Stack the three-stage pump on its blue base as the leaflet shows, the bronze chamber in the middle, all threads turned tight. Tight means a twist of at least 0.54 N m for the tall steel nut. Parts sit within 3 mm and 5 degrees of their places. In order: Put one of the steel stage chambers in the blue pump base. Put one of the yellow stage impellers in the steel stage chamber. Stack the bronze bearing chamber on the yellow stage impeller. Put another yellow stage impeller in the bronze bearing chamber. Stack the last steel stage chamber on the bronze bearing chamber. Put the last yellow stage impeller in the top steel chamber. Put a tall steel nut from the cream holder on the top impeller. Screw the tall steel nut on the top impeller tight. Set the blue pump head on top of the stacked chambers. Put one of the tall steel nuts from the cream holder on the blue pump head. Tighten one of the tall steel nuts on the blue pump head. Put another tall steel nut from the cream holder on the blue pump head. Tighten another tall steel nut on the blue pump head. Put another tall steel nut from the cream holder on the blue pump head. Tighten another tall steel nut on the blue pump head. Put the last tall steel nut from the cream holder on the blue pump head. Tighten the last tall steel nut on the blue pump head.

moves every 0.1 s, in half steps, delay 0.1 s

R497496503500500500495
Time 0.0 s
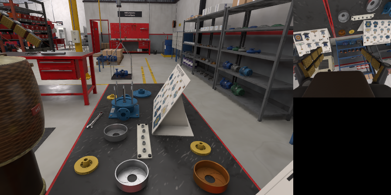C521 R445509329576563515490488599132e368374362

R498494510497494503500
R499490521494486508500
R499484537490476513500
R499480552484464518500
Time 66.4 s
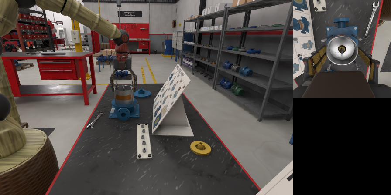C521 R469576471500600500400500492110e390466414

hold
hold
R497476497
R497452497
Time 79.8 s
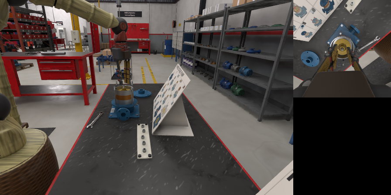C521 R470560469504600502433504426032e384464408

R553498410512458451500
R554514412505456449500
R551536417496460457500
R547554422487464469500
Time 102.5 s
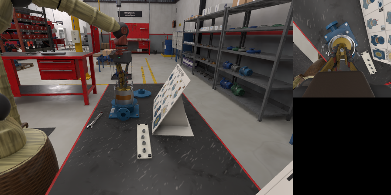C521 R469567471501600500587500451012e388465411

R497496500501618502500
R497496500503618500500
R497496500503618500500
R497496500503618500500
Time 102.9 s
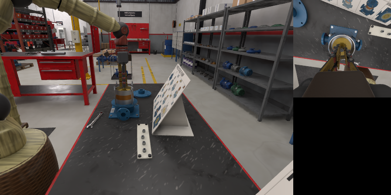C521 R469567471500600500519500402012e388465412

R498496501503620500500
R500496500503620500500
R500496500503618500500
R500496500502618499500
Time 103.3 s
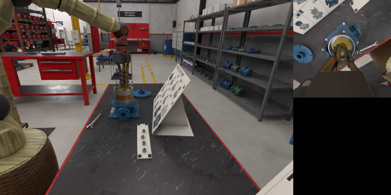C521 R469567471500600500437500422012e388466412

R500496500502620499500
R500496500502620499500
R502496499503618500500
R502496499503618500500
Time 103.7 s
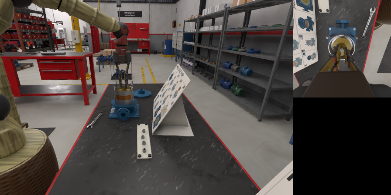C521 R469567471500600499400500497012e388466412

R502496499502612499510
R502496499502580499508
R502496499502542499500
R500496497502508499500
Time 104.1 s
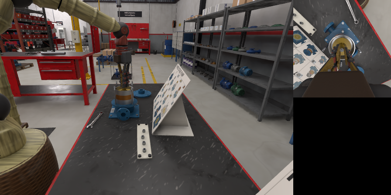C521 R469567472500600500420500561014e388466412

R497496497500480500500
R497496497499440498500
R497496497499404498500
R496498498499386498500
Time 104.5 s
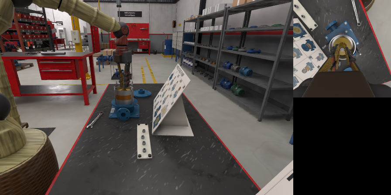C521 R469567471500600500407500538020e388466412

R497496497499384498500
R497496497499384498500
R497496497498384501500
R497496497498382501500
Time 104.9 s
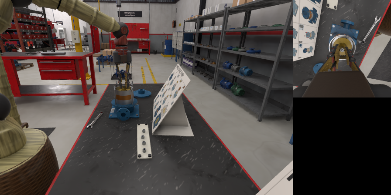C521 R469567471501600500411501455020e388465411

R497498497499382498500
R497498497499384498500
R497496497499384498500
R500496497500382500500
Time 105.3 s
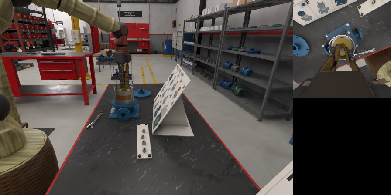C521 R469567471501600500485500401020e388465411

R499496496500382500500
R497496497499384498500
R497496497499384498500
R499496498497384500500
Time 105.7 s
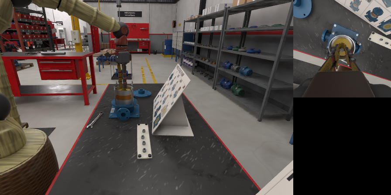C521 R469567471500600501557500418020e388465411

R500496497499384498500
R499498498499382498500
R497496497499382498500
R499496498499384498500
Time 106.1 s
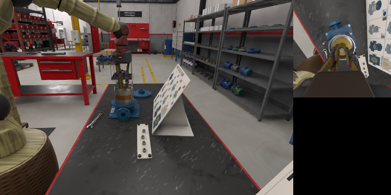C521 R469567471500600500599500489020e388465411

R499496498499384498500
R499498498499384498500
R499496498499382498500
R499496498499382498500
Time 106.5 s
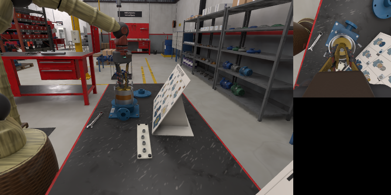C521 R469567471501600500574499567020e388465411

R499496498497384500500
R499498498497384500500
R499496498500390500489
R499496498500420500500
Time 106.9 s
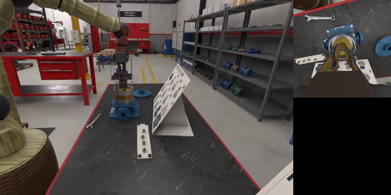C521 R469567471500600500498500600020e388466412

R497496497500456500500
R497498500500482500500
hold
R499496498
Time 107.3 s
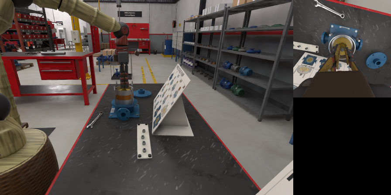C521 R469567471500600500469500595015e388466412

hold
hold
R500496497502500499496
hold
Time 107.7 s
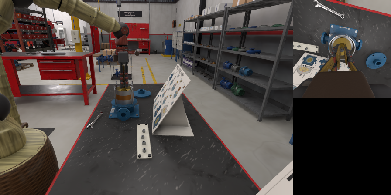C521 R469567471500600500469500595012e388466412

hold
R500496497500550500500
R500496497500598500500
R500496497502618499500
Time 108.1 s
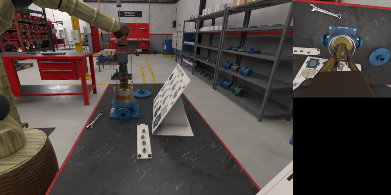C521 R469567471500600500502500600012e388466412

R499496496502620499500
R499496496503620500500
R499496496503620500500
R499496496501618502500
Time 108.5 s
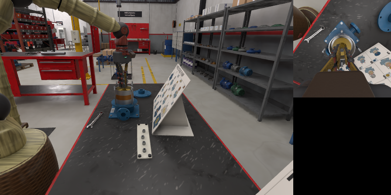C521 R469567471500600500570500571012e388465412

R499496496501618502500
R497496497501620502500
R497496497502620499500
R497496497500618500500
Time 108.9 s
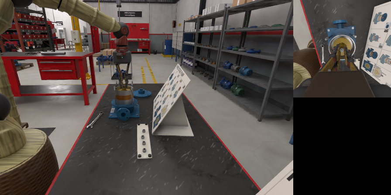C521 R469567471500600500598500481012e388465411

R497496497501618502500
R499496498503618500500
R499496498503620500500
R497496500503620500500
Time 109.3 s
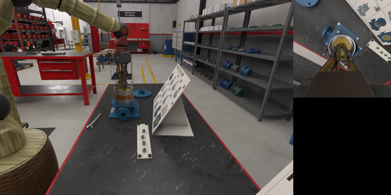C521 R469567471500600500559500419012e388465412

R497496500503618500500
R497496500503618500500
R500496500503618500500
R500496500503618500500
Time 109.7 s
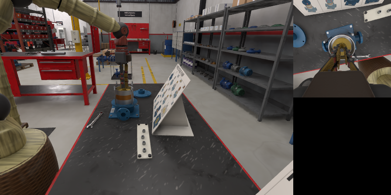C521 R469567471500600500466500406012e388466412

R500496500503620500500
R500496500502620499500
R500496500502618499500
R502496499502618499500
